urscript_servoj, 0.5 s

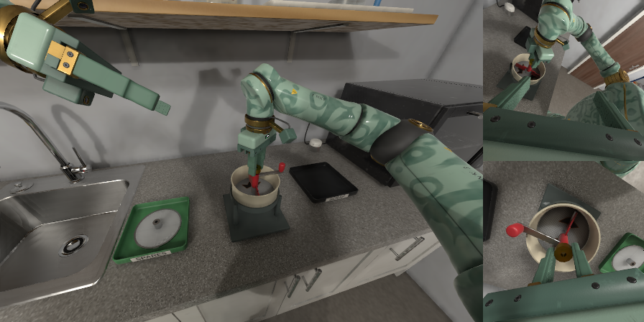R joints 99 33 -75 95 -136 134 155, 491 -153 198, 0 1 -100, -62 78 1, 29. L joints 97 34 -48 96 -83 95 -30, 425 41 408, -15 -84 -52, -93 -6 37, 110. Torso joints 337. Base. Head -15 35. Camera 151 -22 480, 79 -20 -58, -25 -97 0
servoj([1.7312, 0.5738, -1.3054, 1.6622, -2.3753, 2.3452, 2.7048]) # right
rq_move(189) # right
servoj([1.6868, 0.5877, -0.8438, 1.6746, -1.4522, 1.6633, -0.5211]) # left
rq_move(0) # left
set_torso([0.337])
set_base([0.000, 0.000, 0.0000])
set_head([-0.2543, 0.6185])

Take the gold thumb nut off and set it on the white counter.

servoj([1.8343, 0.5919, -1.4494, 1.6662, -2.1965, 2.1806, 1.8102]) # right
rq_move(255) # right
servoj([1.6868, 0.5877, -0.8440, 1.6736, -1.4522, 1.6638, -0.5221]) # left
set_base([0.000, 0.000, 0.0002])
